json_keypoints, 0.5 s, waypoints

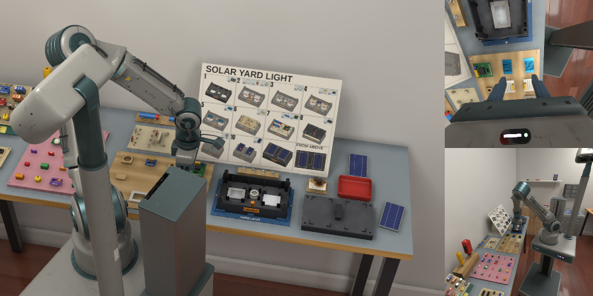R 25 -355 100, 0 0 -100, -30 95 0, 54. Base. Camera -643 791 1453, 32 -65 -69, -88 -47 3
{"arm": {"points": [25.4, -355.2, 219.8, 36.5, -390.4, 99.7, 14.0, -319.7, 99.8]}, "base": [0.0, 0.0, 0.000]}

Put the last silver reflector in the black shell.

{"arm": {"points": [131.8, -293.5, 208.8, 143.4, -328.3, 88.7, 121.5, -257.3, 89.0]}, "base": [0.0, 0.0, -0.001]}
